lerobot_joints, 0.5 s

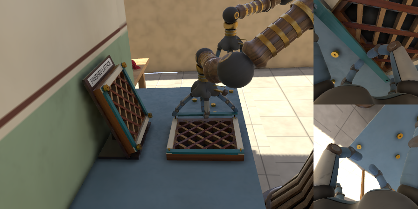R joints 97 70 -117 135 57 -87 46, 388 -398 169, 0 0 -100, 100 -3 0, 32, tips 0 -26 162, 146 0 158, 0 26 163, -146 0 158. L joints 22 56 -104 98 53 -83 0, 532 -57 53, 2 0 -100, -13 99 0, 19, tips 0 19 162, 146 0 157, 0 -20 162, -143 0 159. Torso joints 510. Base. Camera 527 1216 713, 16 -89 -42, -99 -14 -9
{"right_j1.pos": 97.0, "right_j2.pos": 70.1, "right_j3.pos": -116.8, "right_j4.pos": 135.2, "right_j5.pos": 57.2, "right_j6.pos": -86.8, "right_j7.pos": 45.5, "right_grip.pos": 17, "right_thumb_x.pos": 0.0, "right_thumb_y.pos": -26.1, "right_thumb_z.pos": 162.4, "right_index_x.pos": 145.7, "right_index_y.pos": 0.3, "right_index_z.pos": 157.9, "right_middle_x.pos": -0.2, "right_middle_y.pos": 25.9, "right_middle_z.pos": 162.6, "right_ring_x.pos": -145.7, "right_ring_y.pos": -0.1, "right_ring_z.pos": 157.9, "left_j1.pos": 22.1, "left_j2.pos": 56.0, "left_j3.pos": -103.8, "left_j4.pos": 97.8, "left_j5.pos": 52.7, "left_j6.pos": -83.1, "left_j7.pos": -0.2, "left_grip.pos": 10, "left_thumb_x.pos": 0.0, "left_thumb_y.pos": 18.9, "left_thumb_z.pos": 161.6, "left_index_x.pos": 145.5, "left_index_y.pos": 0.3, "left_index_z.pos": 157.4, "left_middle_x.pos": -0.2, "left_middle_y.pos": -19.7, "left_middle_z.pos": 161.8, "left_ring_x.pos": -142.9, "left_ring_y.pos": 0.2, "left_ring_z.pos": 159.0, "t1.pos": 510.0, "forward.pos": 0.0, "left.pos": 0.0, "turn_left.pos": 0.0}

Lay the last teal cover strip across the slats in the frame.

{"right_j1.pos": 97.0, "right_j2.pos": 70.1, "right_j3.pos": -116.7, "right_j4.pos": 135.3, "right_j5.pos": 57.3, "right_j6.pos": -86.9, "right_j7.pos": 45.5, "right_grip.pos": 17, "right_thumb_x.pos": 0.0, "right_thumb_y.pos": -26.2, "right_thumb_z.pos": 162.5, "right_index_x.pos": 145.2, "right_index_y.pos": 0.3, "right_index_z.pos": 158.2, "right_middle_x.pos": -0.2, "right_middle_y.pos": 26.0, "right_middle_z.pos": 162.5, "right_ring_x.pos": -145.7, "right_ring_y.pos": -0.1, "right_ring_z.pos": 158.1, "left_j1.pos": 21.7, "left_j2.pos": 55.8, "left_j3.pos": -104.5, "left_j4.pos": 96.5, "left_j5.pos": 52.3, "left_j6.pos": -81.9, "left_j7.pos": 0.0, "left_grip.pos": 2, "left_thumb_x.pos": 0.0, "left_thumb_y.pos": 14.3, "left_thumb_z.pos": 158.1, "left_index_x.pos": 145.1, "left_index_y.pos": 0.8, "left_index_z.pos": 157.7, "left_middle_x.pos": -0.1, "left_middle_y.pos": -13.5, "left_middle_z.pos": 157.7, "left_ring_x.pos": -142.7, "left_ring_y.pos": 0.2, "left_ring_z.pos": 159.4, "t1.pos": 509.3, "forward.pos": 0.0, "left.pos": -0.1, "turn_left.pos": 0.0}
